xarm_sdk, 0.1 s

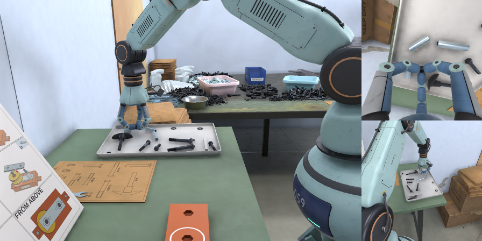R 416 -407 23, 0 0 -100, 31 95 0, 9, tips 0 -12 132, 11 6 132, -11 6 132. Base. Camera 416 561 351, -14 -94 -30, -99 16 -3
arm.set_servo_cartesian([416.2, -407.1, 23.2, 179.8, 0.1, 161.8])
arm.set_gripper_position(53)
arm.move_thumb(0.0, -12.3, 132.1)
arm.move_index(11.3, 6.3, 132.3)
arm.move_middle(-10.7, 5.8, 132.3)
base.move(0.0, 0.0, 0.0)

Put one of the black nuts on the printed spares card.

arm.set_servo_cartesian([424.4, -397.0, 38.2, 179.8, 0.1, 160.8])
arm.set_gripper_position(0)
arm.move_thumb(0.0, -9.3, 130.6)
arm.move_index(6.8, 3.9, 129.5)
arm.move_middle(-6.3, 3.2, 129.6)
